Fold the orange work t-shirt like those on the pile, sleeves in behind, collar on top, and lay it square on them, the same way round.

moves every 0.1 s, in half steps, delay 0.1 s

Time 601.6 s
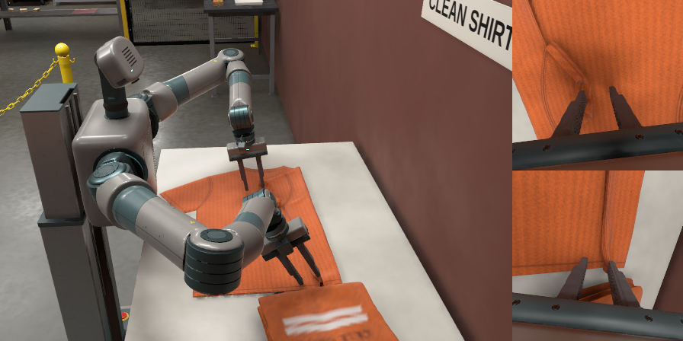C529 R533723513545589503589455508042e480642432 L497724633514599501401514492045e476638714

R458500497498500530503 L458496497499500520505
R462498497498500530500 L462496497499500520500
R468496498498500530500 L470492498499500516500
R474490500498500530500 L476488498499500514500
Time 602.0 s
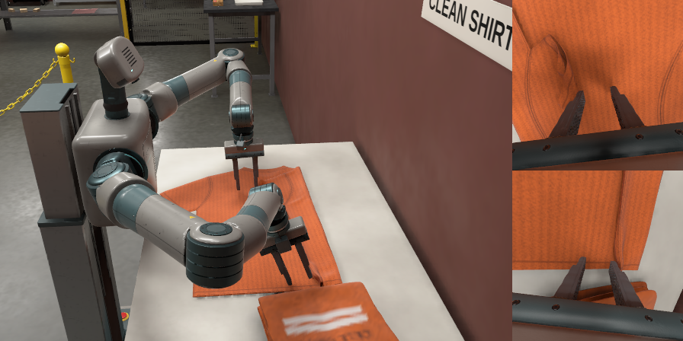C529 R527723513530595502595470508045e481639433 L490723632503600501400503492050e476638714

R482482499498500528500 L480480499499500510503
R486470499498500528500e513470519 L484470499e494478500
R488460499498500526500 L488460499498500506500e490470501
R488450499498500524500 L488452499
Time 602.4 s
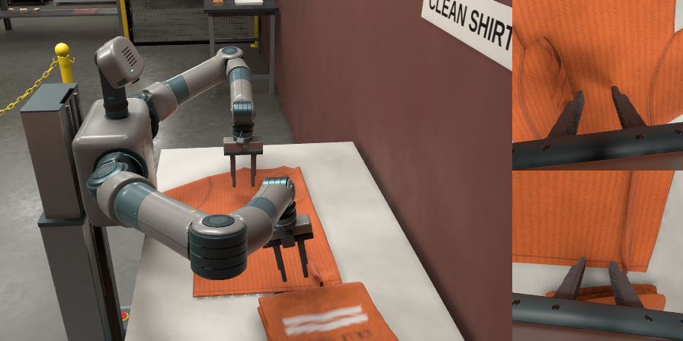C529 R525720513515599501599485508045e482635436 L488719632498600500400498492053e475635714

R490446501498500522500 L492448501500500506503
R490442501498500522500 L492446501
R492452503499500518500 L494456500500500504500
R494468500 L496470500
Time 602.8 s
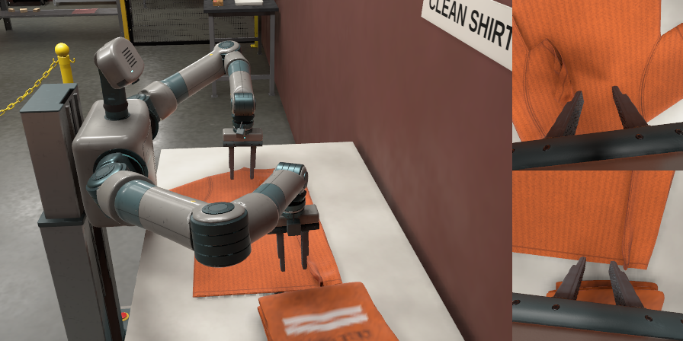C529 R523712513504600500600496508045e483631437 L487712632496600500400496492056e474631714

R496484500 L496486500
hold
hold
hold
R510500501498500500497 L514500501500500500495
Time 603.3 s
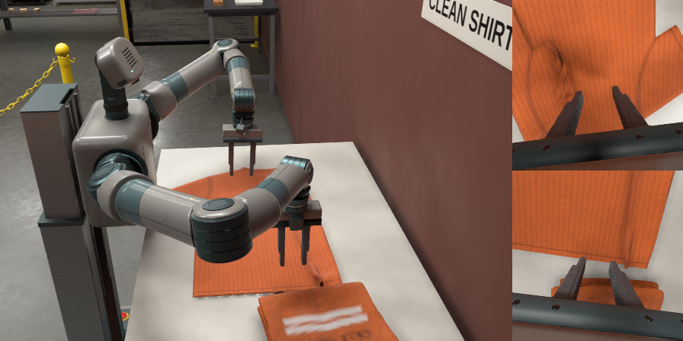C529 R523710513500600500600500508045e483630438 L487710632495600500400495492056e473630714

R524500502498500502492 L528500502500500500489
R538500505 L546500505
R547502507500500504494e528496528 L555502506500500502492
R551504506500500504500 L561502506
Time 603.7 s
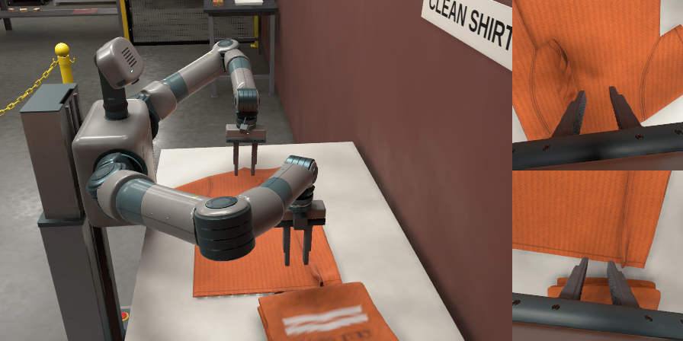C529 R526710513500600500600500508037e485630440 L490710632495600500400495492045e473630714

R555506506500500504492 L565504506500500500491
R557508506498500504500 L569506507500500500500e517506487
R559512506498500504493 L569510507500500500490e519508485
R559514506498500504500 L569512509e519508485
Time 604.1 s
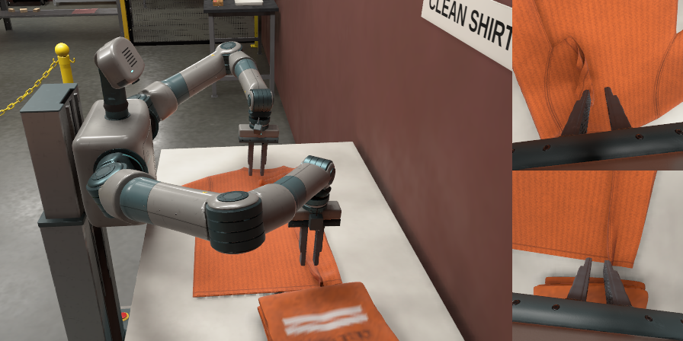C529 R536711514496600499600504508016e492630446 L502711633494600500401494492018e476632712

R557518506500500504494 L565514508500500500493
R555520506 L563516508
R551524506500500502500 L559520508
R544532505 L553532508500500500500
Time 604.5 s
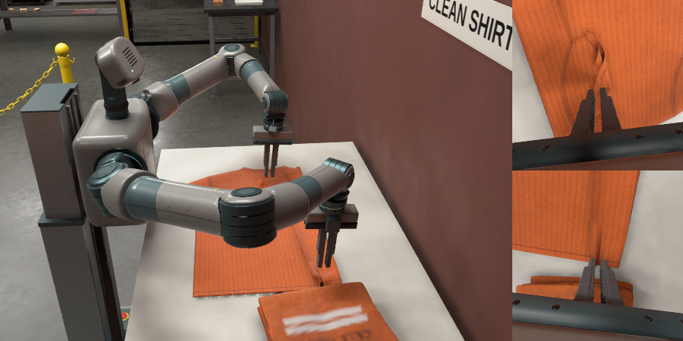C529 R544714515494600499599506508010e496631450 L512713634493600500401493492011e479633710

R538540503 L547542509500500500497
R524546502 L532550506
R514544501500500498503 L518550503
R504542500 L508546501
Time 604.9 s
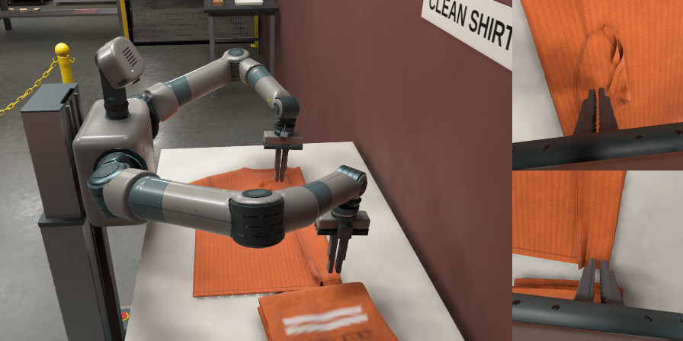C529 R551721516493600499599507508011e500636455 L520720636492600500401492492006e482639708

R500534500500500498495 L500542502
R498524500 L498528502
R498512500 L498516500
Le502498498
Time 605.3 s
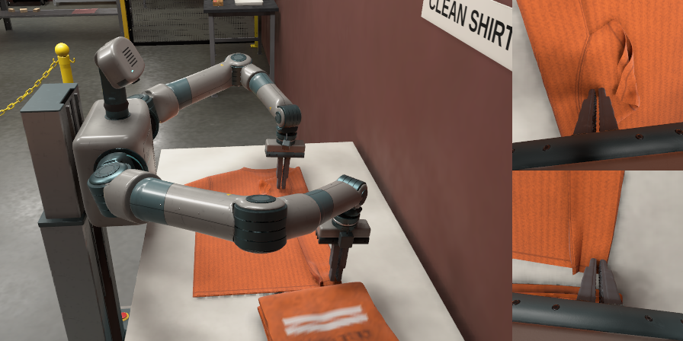C529 R552727516493600499599507508006e501638455 L521727636493600500401493492006e483642707

hold
hold
hold
hold
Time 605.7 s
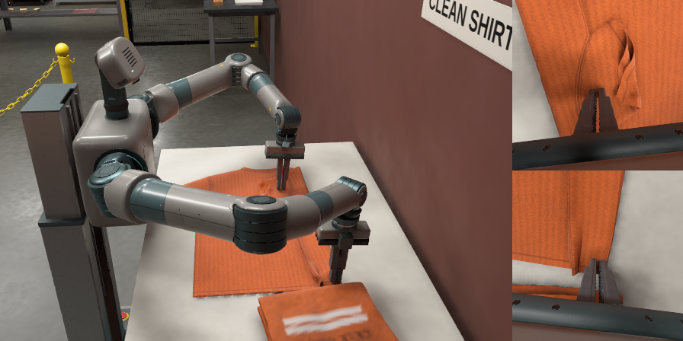C529 R552727516493600499599507508006e501639455 L521727636493600500401493492006e483641707

hold
R498502500 L498500500
R498506500 L498506500
L498510500
R498502500
L498506500
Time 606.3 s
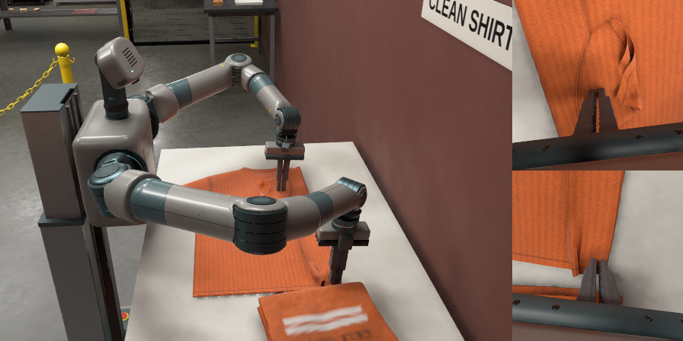C529 R552728516494600499599507508006e501639455 L521728636493600500401493492006e483642707

L498504500
R498500500 L498504500
hold
R496502500500500500504 L496502500500500500506
R492500499 L490500499
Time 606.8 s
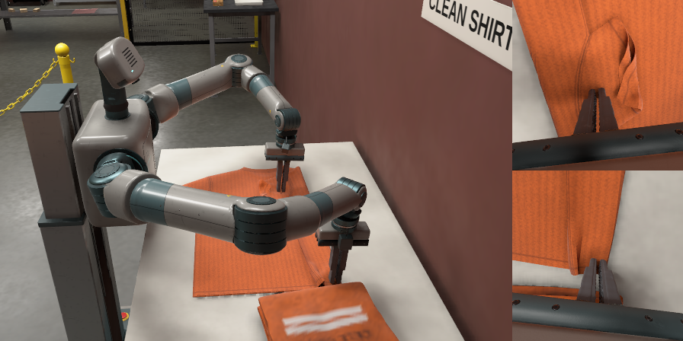C529 R552727516494600499599506508006e501639455 L521729636493600500401493492006e483642707

R488500499500500500509 L484500499500500500513
R486498499 L480500499
R486498499500500500508 L478502500498500500512
R486498499 L478500500
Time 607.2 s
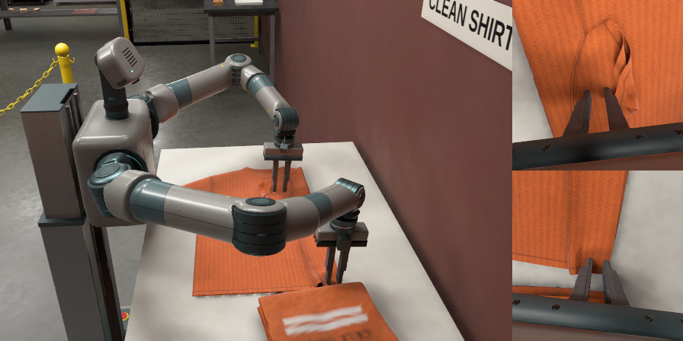C529 R550728515494600499599507508027e500639454 L519728636493600500401493492036e482642708

R486500499500500500509 L478500500500500500512
R484500499 L478500500
R486502499500500500508 L478500500500500500512
R486502499 L478500500
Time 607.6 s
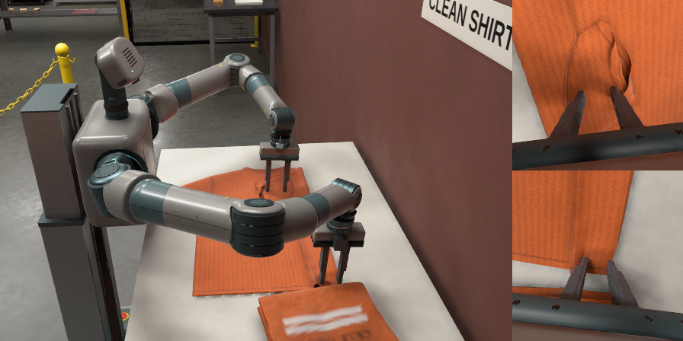C529 R548728515494600499599507508044e499639453 L516728635494600500401494492060e481642709

R486502499500500500508 L478500498500500502512
R484502499 L478500498
R484502499500500500509 L478500498500500502513
R484502499 L476500500
